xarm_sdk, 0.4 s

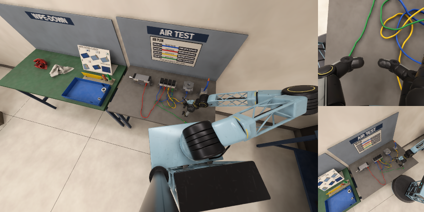R 431 -109 88, 19 36 -91, 94 -33 6, 31, tips 0 -28 158, 30 125 157, 0 26 160, -30 125 157. Camera 2 195 1093, 45 -6 -89, -13 -99 0
arm.set_servo_cartesian([430.5, -109.0, 87.6, 176.1, -23.9, 72.3])
arm.set_gripper_position(173)
arm.move_thumb(0.0, -28.3, 157.9)
arm.move_index(30.3, 124.7, 156.9)
arm.move_middle(0.0, 26.0, 159.8)
arm.move_ring(-30.3, 124.6, 157.0)

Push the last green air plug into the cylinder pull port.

arm.set_servo_cartesian([400.0, -116.7, 86.0, 179.8, -8.4, 61.4])
arm.set_gripper_position(172)
arm.move_thumb(0.0, -28.2, 158.0)
arm.move_index(30.3, 124.4, 157.7)
arm.move_middle(0.0, 25.9, 159.9)
arm.move_ring(-30.3, 125.3, 156.2)
